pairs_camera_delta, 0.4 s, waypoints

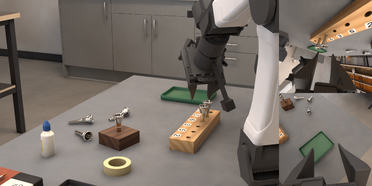R 153 -104 1419, -60 80 -5, -50 -32 80, 75. L 150 6 1100, -9 47 88, -99 8 -15, 40. Camera 444, -2 -95 -30

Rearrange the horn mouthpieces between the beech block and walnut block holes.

L: position x=+8 y=+1 z=+1 rotation rx=-0.2 ry=+1.1 rz=+0.4
